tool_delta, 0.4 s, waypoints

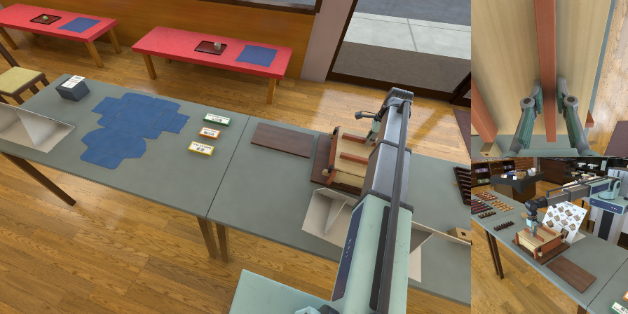R 588 757 667, -1 100 -1, 34 1 94, 18. Base. Camera 886, 0 79 61, 100 0 0

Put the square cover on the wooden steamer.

R500500504501500500483
